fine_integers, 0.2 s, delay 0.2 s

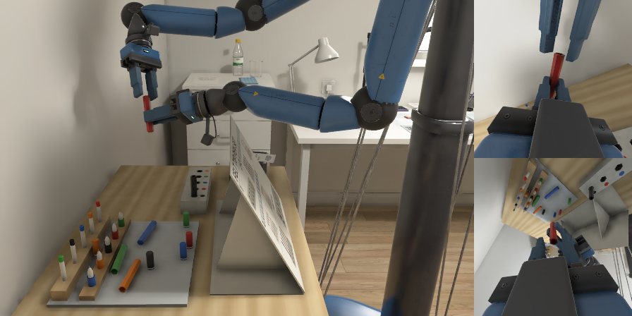R 654 51 1137, -21 54 -82, -63 -71 -31, 34. L 633 87 1082, 96 -3 -27, -17 -84 -52, 16. Base. Camera 362 1054 1345, 5 -93 -35, -100 -6 1
65359,5102,113690,-24863,8142,5309,3433,63345,8720,108217,-21704,6713,-16677,1632,0,0,0

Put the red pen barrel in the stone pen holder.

65033,5976,112299,-24796,8189,5224,33,63330,8814,108179,-21707,6713,-16674,0,7,11,1
